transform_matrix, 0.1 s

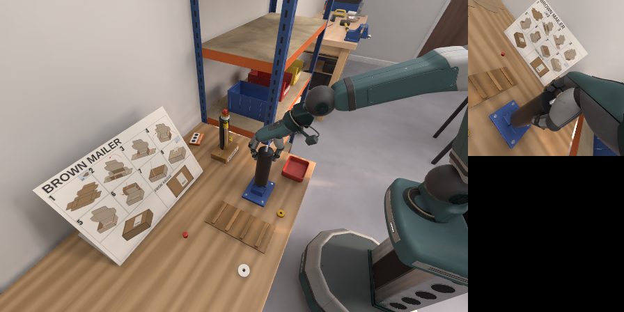R 598 101 968, 0 0 -100, 99 16 0, 41, tips 15 18 124, 24 74 126, 6 74 125. Base. Camera 526 598 1440, 24 -68 -70, -93 -36 3
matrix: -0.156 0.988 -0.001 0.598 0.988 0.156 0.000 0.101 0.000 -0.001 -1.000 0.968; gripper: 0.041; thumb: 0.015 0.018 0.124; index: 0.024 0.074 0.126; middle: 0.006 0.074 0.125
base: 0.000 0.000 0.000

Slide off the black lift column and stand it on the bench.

matrix: -0.157 0.988 0.001 0.599 0.988 0.157 0.001 0.101 0.001 0.001 -1.000 1.013; gripper: 0.026; thumb: 0.019 0.062 0.108; index: 0.021 0.051 0.119; middle: 0.006 0.051 0.117
